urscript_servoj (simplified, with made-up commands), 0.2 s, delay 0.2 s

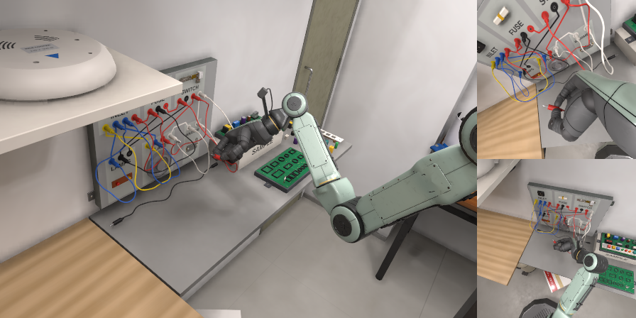R joints -19 22 106 48 -103 56, 498 368 217, -60 70 -40, 76 32 -57, 0, tips 22 42 129, 25 66 131, 8 54 76, -13 52 68. Torso joints 732. Base. Camera -302 610 790, 78 -29 -55, -26 -96 13
servoj([-0.3268, 0.3884, 1.8431, 0.8324, -1.7993, 0.9728])
rq_move(255)
set_thumb([0.022, 0.042, 0.129])
set_index([0.025, 0.066, 0.131])
set_middle([0.008, 0.054, 0.076])
set_ring([-0.013, 0.052, 0.068])
set_torso([0.732])
set_base([0.000, 0.000, 0.0000])

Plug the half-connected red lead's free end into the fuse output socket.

servoj([-0.3397, 0.4324, 1.8686, 0.8357, -1.7924, 1.5699])
set_thumb([0.022, 0.049, 0.126])
set_index([0.026, 0.060, 0.128])
set_base([0.000, 0.000, -0.0006])
